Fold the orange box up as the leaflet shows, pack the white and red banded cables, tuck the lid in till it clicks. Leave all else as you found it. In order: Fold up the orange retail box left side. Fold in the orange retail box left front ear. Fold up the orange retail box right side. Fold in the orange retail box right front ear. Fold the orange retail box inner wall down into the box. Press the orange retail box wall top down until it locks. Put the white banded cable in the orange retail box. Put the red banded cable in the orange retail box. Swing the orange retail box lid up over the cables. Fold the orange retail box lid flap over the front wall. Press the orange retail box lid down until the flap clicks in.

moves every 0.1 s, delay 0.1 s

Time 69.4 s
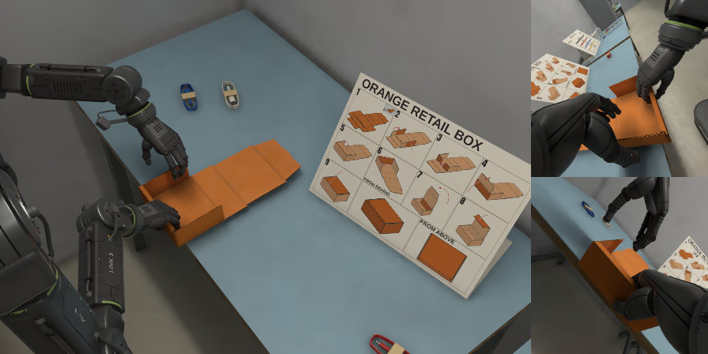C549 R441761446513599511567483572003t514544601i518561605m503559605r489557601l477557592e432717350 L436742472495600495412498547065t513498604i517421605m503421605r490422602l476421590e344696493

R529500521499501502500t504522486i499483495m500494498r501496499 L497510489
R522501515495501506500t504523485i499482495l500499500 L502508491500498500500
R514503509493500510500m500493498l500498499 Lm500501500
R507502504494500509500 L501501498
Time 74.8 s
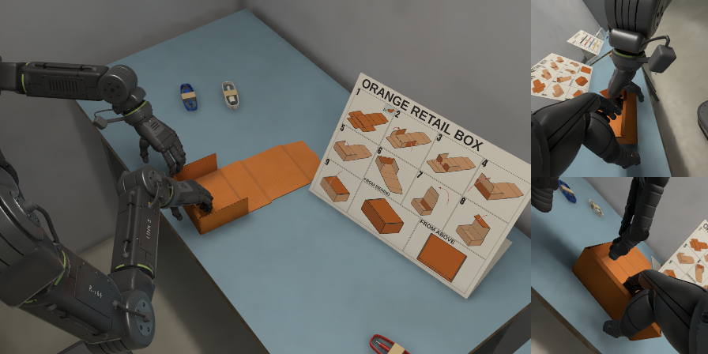C549 R453758456505600505574493567046t512510605i518569606m503569606r489570602l476572592e437715361 L436744477496600494411500546063t513499605i517423605m503423605r490422602l476421590e343695494

R507458492511493489500e516496478 L488500554502480498500
R522470483507493493500e523492473 L489500555502480499500
R538485472502494497500e530486466 L489500555502480499500
R550495464499494500500e536480462 L490500555502480499500
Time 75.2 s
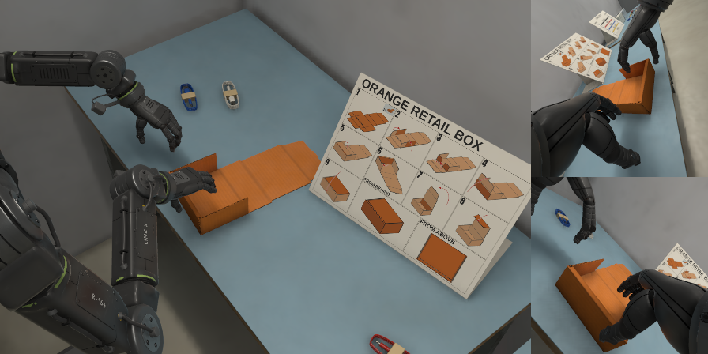C549 R460745451515598516566478572063t512501605i518577605m503577606r489577602l476579590e445712351 L431744499500600495402501520063t513499605i517423605m503423605r490422602l476421590e337691497

R554498461498495502500 L489500555502480498500
R555499460497495502500 L489500555503480498500
R554498461497495502500 L488500555503480498500
R554498461497495502500 L488499555502480499500
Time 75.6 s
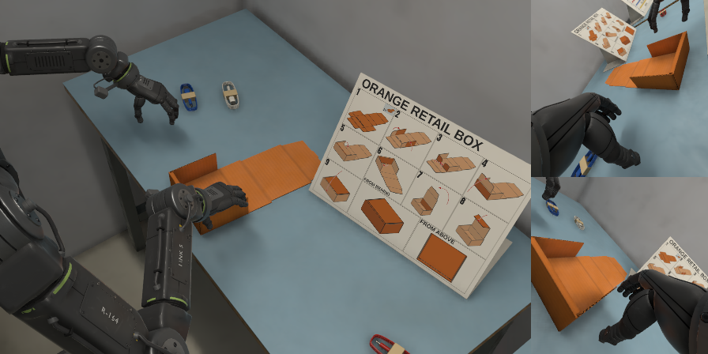C549 R479745438512598514561482577063t512501605i518577605m503577606r489577602l476579590e457704337 L428744519503600497400503496063t513499605i517423605m503423605r490422602l476421590e334688498

R554498461497495503500 L489499552502481499500
R555499460497495502500 L492499536502487499500
R554499460497494502500
R554499460497494502500 L499499504501498500500
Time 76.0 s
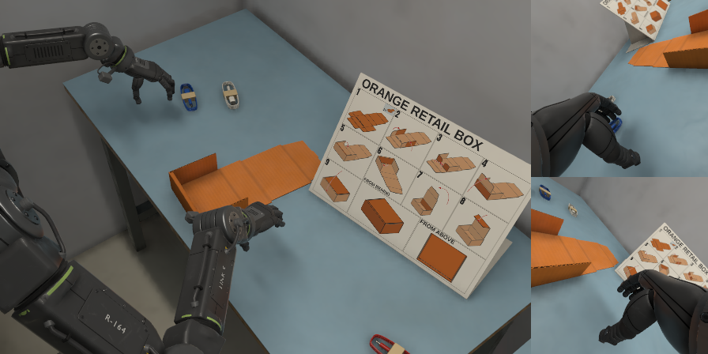C549 R496745426509599511557486581063t512501605i518577605m503577606r489577602l476579590e466692327 L425744533504600499402504479063t513499605i517423605m503423605r490422602l476421590e334688498

R554498461497495502500
R554498461497495502500
R551498463497496502500
R535498474498497501500e513479498
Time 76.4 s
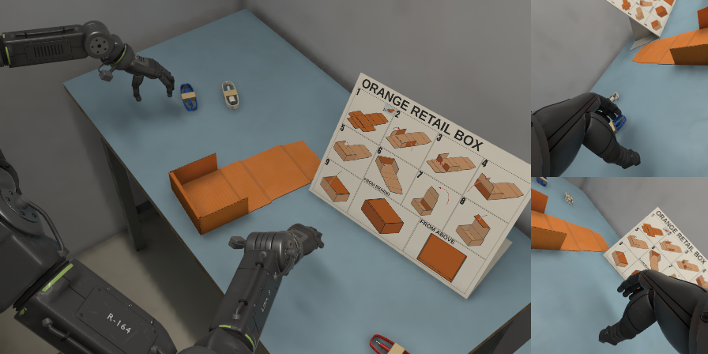C549 R515744412506600508551491585063t512501605i518577605m503577606r489577602l476579590e472681323 L425744533504600500402504478063t513499605i517423605m503423605r490422602l476421590e334688498

R517498487 L499500499
hold
hold
hold
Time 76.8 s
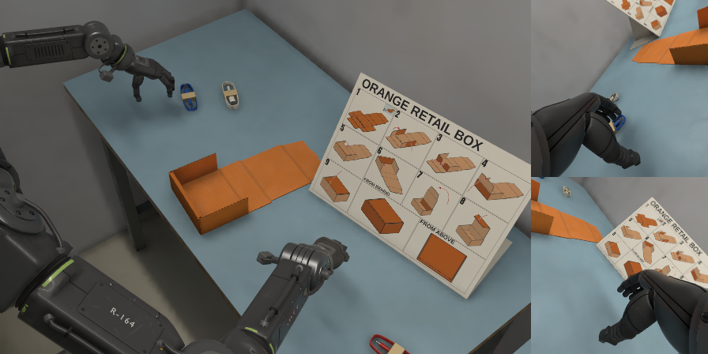C549 R521744407505600506550492586063t512501605i518577605m503577606r489577602l476579590e474677322 L425744533504600500402504478063t513499605i517423605m503423605r490422602l476421590e334688498

hold
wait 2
R498500500
hold
hold
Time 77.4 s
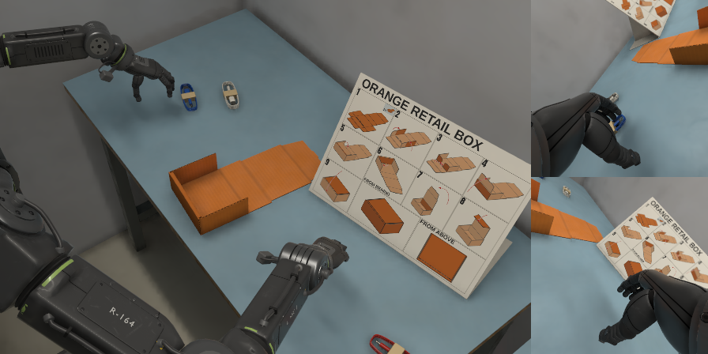C549 R521744407505600506550492586063t512501605i518577605m503577606r489577602l476579590e474678322 L425744533504600500402504478063t513499605i517423605m503423605r490422602l476421590e334688498

hold
B501500499
B508503490
B520508473
B532512456
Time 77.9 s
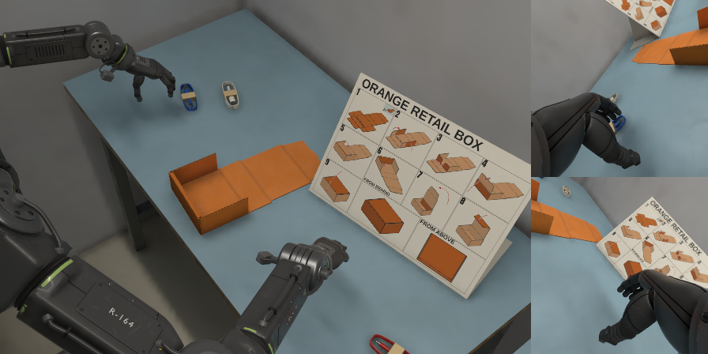C549 R522744405505600507552492585063t512501605i518577605m503577606r489577602l476579590e474678322 L429743533504600500402504481063t513499605i517423605m503423605r490422602l476421590e341688503

B540514447
B541515447
B535513454
B524509468
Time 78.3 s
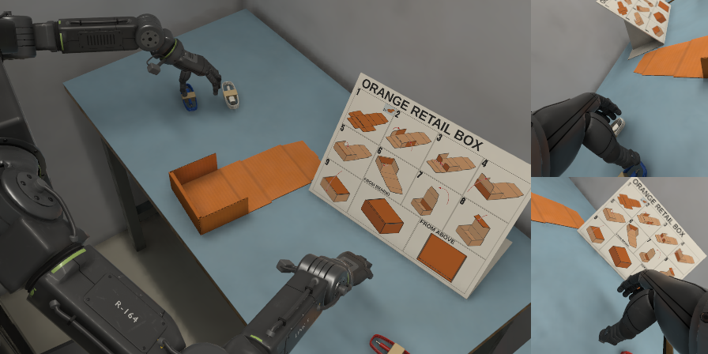C549 R535745398505600505564493577063t512501605i518577605m503577606r489577602l476579590e473678321 L462745538504600499400504495063t513499605i517423605m503423605r490422602l476421590e369688520

hold
hold
hold
hold
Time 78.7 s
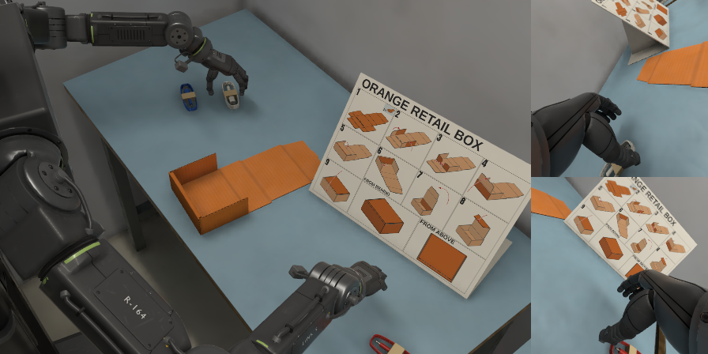C549 R536744394506600505567492574063t512501605i518577605m503577606r489577602l476579590e473677320 L469744537504600499400504499063t513499605i517423605m503423605r490422602l476421590e373687522

R502501502500500501500
hold
hold
hold
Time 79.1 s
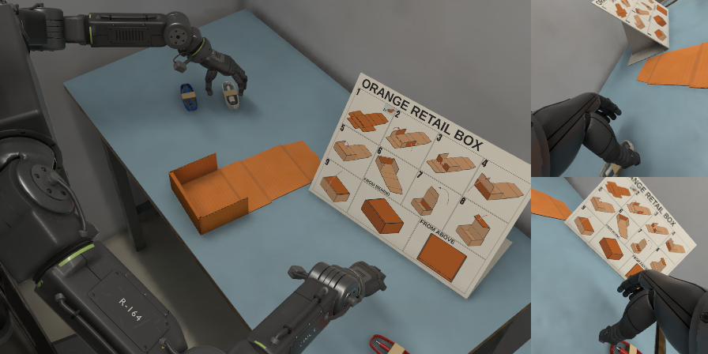C549 R537744394505600505567493574063t512501605i518577605m503577606r489577602l476579590e473678321 L470744537504600499400504499063t513499605i517423605m503423605r490422602l476421590e373688522

hold
hold
R500500500
hold
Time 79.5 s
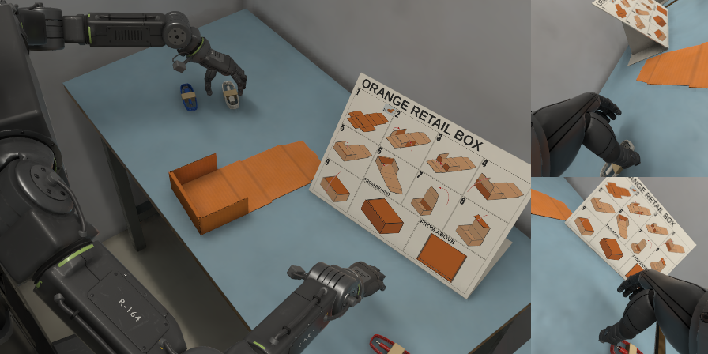C549 R537744394505600505567492574063t512501605i518577605m503577606r489577602l476579590e473678321 L469744537504600499400504499063t513499605i517423605m503423605r490422602l476421590e373688522

hold
R506499491500499500500 L499499511500496499500
R518500479499498501500 L500500529501490499500
R528500468498497501500 L501504544501485498500
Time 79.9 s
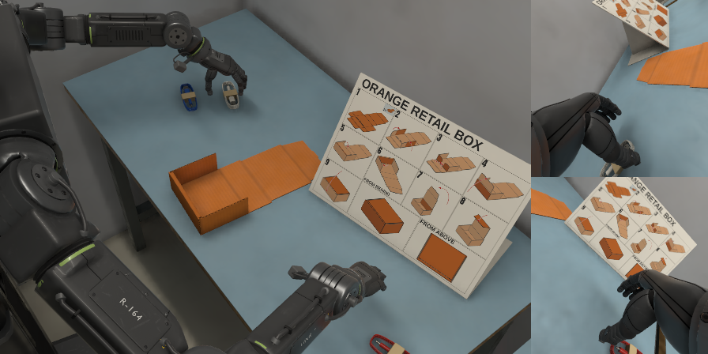C549 R538744392505600505566493574063t512501605i518577605m503577606r489577602l476579590e474677321 L469744539504600499400504497063t513499605i517423605m503423605r490422602l476421590e374688522

R534500464498496502500 L502509550501482498500
R535503462498496502500 L501520542501485498500
R534508463498496502500 L500533528501490499500
R526519471499497501500 L499534513502495499500
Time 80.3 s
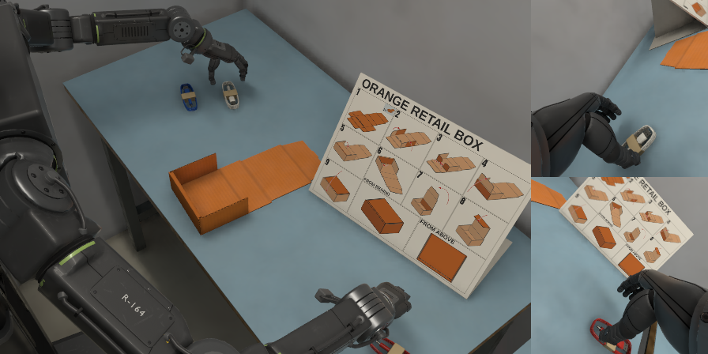C549 R550745380502600503563496578063t512501605i518577605m503577606r489577602l476579590e477676324 L470749555506600500403506478063t513499605i517423605m503423605r490422602l476421590e380690521

R516532482 L499522505
R506533491
R501522496
R499508499499500499500 L499499499500499500500
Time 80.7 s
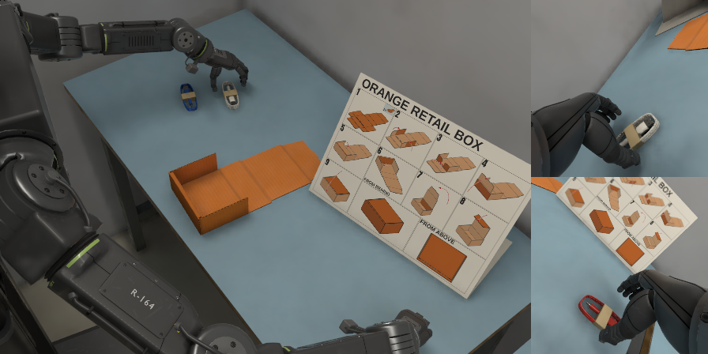C549 R556755373501600503561497579063t512501605i518577605m503577606r489577602l476579590e478682333 L470756557507600502403507476063t513499605i517423605m503423605r490422602l476421590e382692519

hold
hold
R499500500t501499500r500499500 L499500500i500501500m500501500l500502501
R499506500500501499500t501503500i500496500m500496500r500494500l500495501 L501507500t500495500i500506500m500505500r500505500l501509501
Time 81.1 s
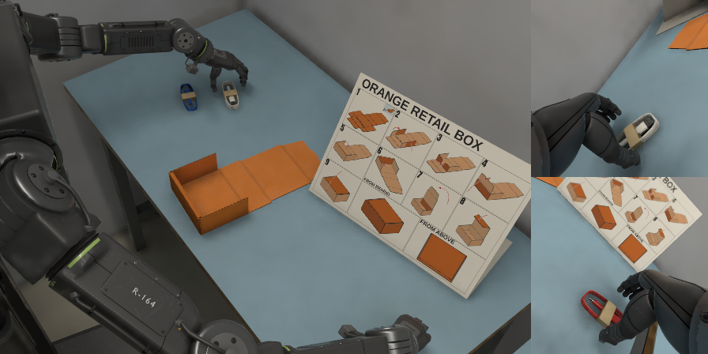C549 R556756373501600502561497579063t512501605i518577605m503577606r489577602l476579590e478682333 L470756557507600502403507475063t513499605i517423605m503423605r490422602l476421590e382692519

R498513500499503499500 L502513500
R498519500i500496500m500495500r500495500l500496501 L501518499t500495500i500506500m500505500r500505500l500506500
R498519499t500503500i500496500m500495500r500495500l500494500 L500519499t500495500i500506500m500505500r500505500l500505500
R498513499500501500500t500503500i500495500m500495500r500495500l500494500 L499513500t500496500i500505500m500505500r500505500l500506500
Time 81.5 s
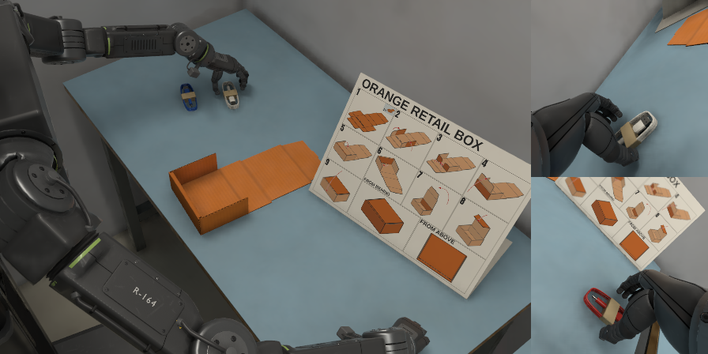C549 R556761373502600501563498577056t513504605i517573605m503573606r489571602l476574592e478685336 L471761557507600502403507475052t513494605i517429605m503428605r490427602l477431591e385694517

Rt500503500i500495500m500494500r500495500l500495500 Lt500496500i500505500m500505500r500505500l500506500
Rt500503500i500495500m500494500r500495500l500495500 Lt500496500i500505500m500505500r500505500l500505500
R499500500t500503500i500495500m500494500r500495500l500494500 L499500499t500495500i500505500m500505500r500505500l500505500
Rt500504500i500495500m500494500r500495500l500495500 Li500505500m500505500r500505500l500505500
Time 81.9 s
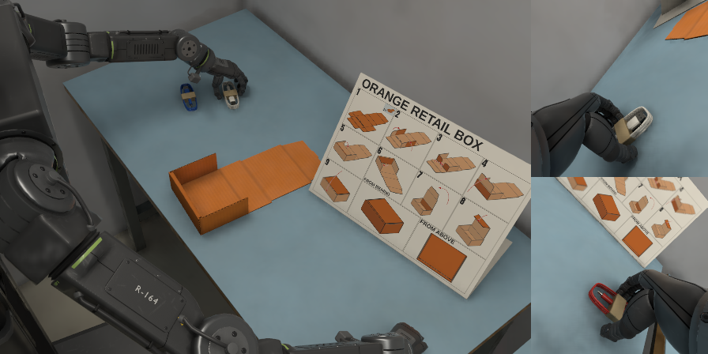C549 R555764373502600502564497577046t513507605i517566605m503565606r489565602l477566592e478686338 L471763557507600502403507475042t513490605i517436605m503435605r490434602l477438592e386694516

Rt500504500i500495500m500494500r500495500l500495500 Lt500495500i500505500m500505500r500505500l500505500
Rt500504500i500494500m500494500r500495500l500494500 Lt500495500i500505500m500505500r500505500l500505500
R499499500t500505500i500495500m500494500r500495500 Lt500495500i500505500m500505500r500505500l500505500
Rt500506500i500494500m500493500r500495500l500495500 Lt500499500i501500500m500505500r500505500l500505500
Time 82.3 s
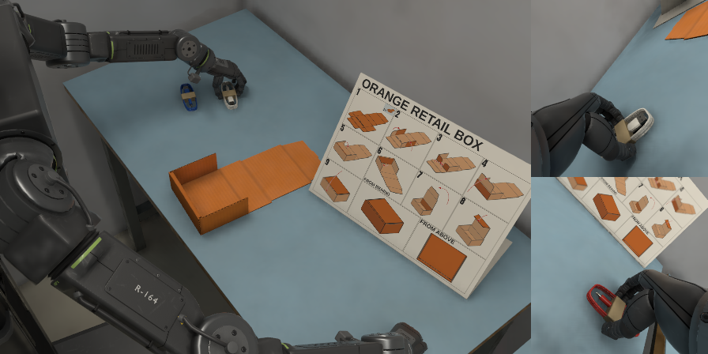C549 R555764373502600502564498577036t513510605i517560605m503558606r489559602l476558592e478686338 L471763557507600502403507475034t513488605i517441605m504441605r490440602l477444592e386694516

R499496500t500506500i500494500m500493499r500495500l501495500 L499496500t500495500i500501500m500501500r500506500l500500501
R499478500t500502500i500498500m500498499r500495500l501495500 L499478500t501487498i500505499m500501499r500503500l500498500
R498459502t500510499i500497499m501497498r500495500 L499456497t501480496i500509498m500502498
R490450512500501500500t500518497i500494498m501496498r500499500e500471465 L498446485500500499500t500479495m500504498r500503499
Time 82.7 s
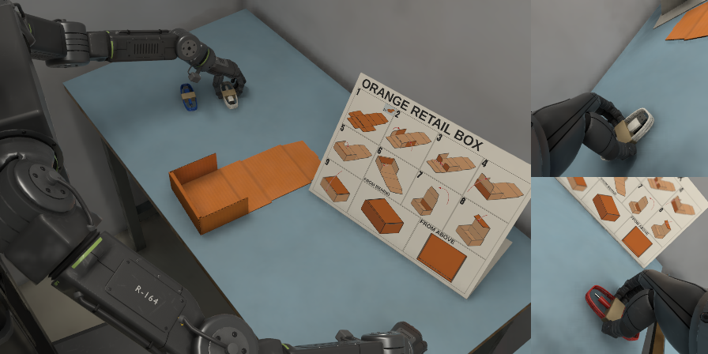C549 R556758374502600501564498577032t513510605i517556606m503555606r489553602l477552592e478683333 L471757557507600502403507475032t514486605i518442605m503442605r490443603l477445592e383692518

R481455524501502500500t500523495i500491497m501495498r500498499 L496450469500499498500t500480495i500511497m500506498r500504499l500501500
R472471537501503500500t500521496m500494498r500497499 L496467453501499497500i499512497l500502500
R468485545501504500500t500521496i500489497m500492498l500498500 L496483442501498496500t499481496
R466493550501504500500 L496495435500498496500
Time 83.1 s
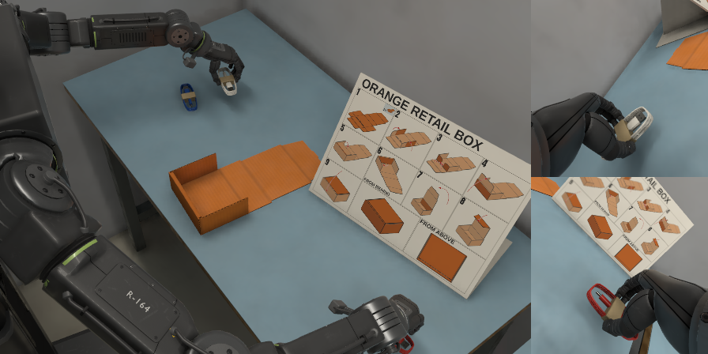C549 R549746382503600501566497575030t514513605i518556605m503555606r489554602l477552592e477676324 L470744546509600504404509474031t514485604i517442605m503442605r489443603l477446592e372691520

R465496552501504500500r501496499 L496499433500498495500
R464497552501504500500 L496500432500498496500
R464497551501504500500 L496499432501498496500
R464497551501504500500 L496499432501498496500
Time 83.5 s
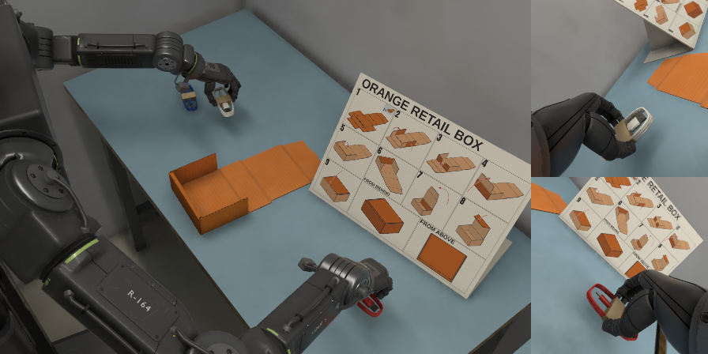C549 R538745400503600501569497572030t514512605i518556605m503555606r489553603l477550592e476680327 L469744523514599505405515472031t513486605i517443605m503442605r489443603l477447592e366699511

R465497551501505500500 L495499433501498496500
R465497551501505499500 L495499433501498496500
R465497551501505499500 L495499433501498496500
R465497551501504499500t499522495 L496500433501498496500
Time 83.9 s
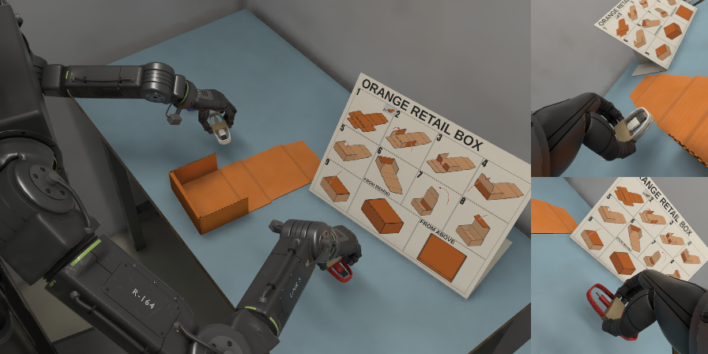C549 R524744421504600502574496567030t514512605i518556605m503555606r490553603l477550592e475688336 L468743497519598507407520469031t513486605i517443605m503442605r489443603l477447592e363709497

R465497551501504500500e498520537 L496502434501497496500
R464498551500504500500e497519540 L495510438500496499500t498480495i500511497m500505499r501504498
R467497548500504499500e496517540 L493521444498495502500
R476498533 L491537458496493508500
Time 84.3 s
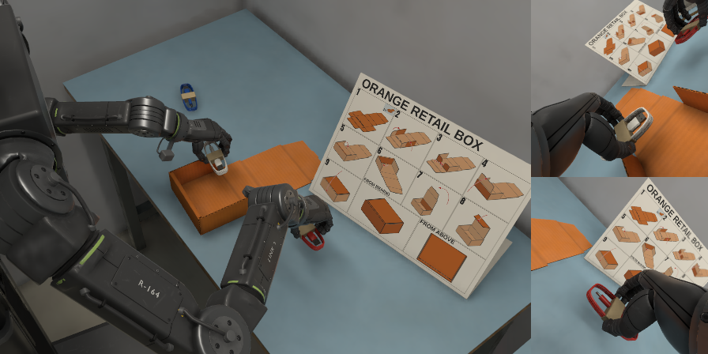C549 R513744437504600503577495564030t514512605i518556605m503555606r490553603l477550592e474695349 L467745477521597508409523466031t513486604i517443605m503442605r489443602l477447592e362716479

L491547473495493511500m501505499r500503499
R496499504 L492543485495494511500
R499500500 L495530493496495508500
L497515497
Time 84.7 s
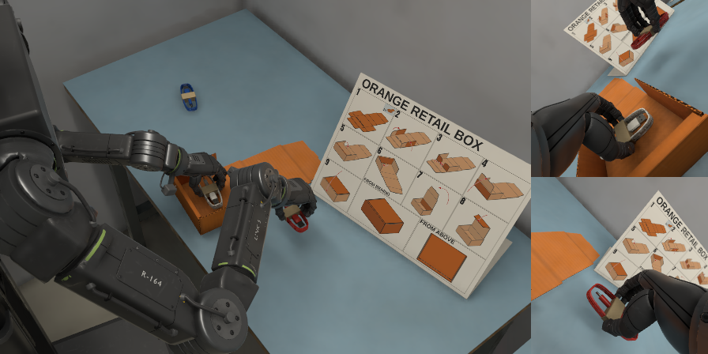C549 R509743443505600503578495562030t514512605i518556605m503555606r490553603l477550592e474697353 L463761467508600504410509457031t512486604i517443605m504442605r489442602l477447592e364718469

Rt498521495 L498506499499499502500
hold
hold
Lt501480496
